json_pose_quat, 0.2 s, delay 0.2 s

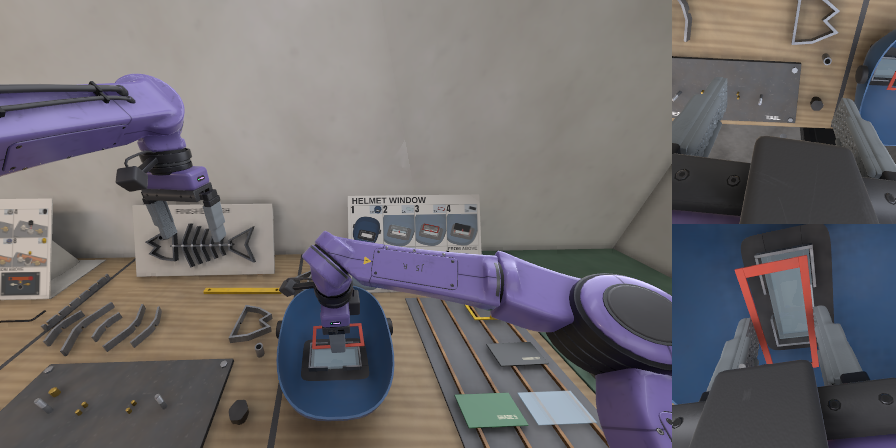R 451 40 82, 9 -5 -100, -99 -14 -8, 50. L 485 325 294, 0 0 -100, 0 -100 0, 94. Base. Camera 141 11 512, 88 9 -47, 11 -99 0
{"right": {"position": [0.451, 0.040, 0.082], "rotation": [0.011, -0.753, 0.656, -0.048], "gripper": 0.050}, "left": {"position": [0.485, 0.325, 0.294], "rotation": [0.000, -1.000, 0.000, -0.001], "gripper": 0.094}, "base": [0.000, 0.000, 0.000]}

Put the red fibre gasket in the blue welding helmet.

{"right": {"position": [0.448, 0.045, 0.033], "rotation": [0.016, -0.753, 0.656, -0.052], "gripper": 0.044}, "left": {"position": [0.485, 0.324, 0.294]}, "base": [0.000, 0.000, 0.001]}
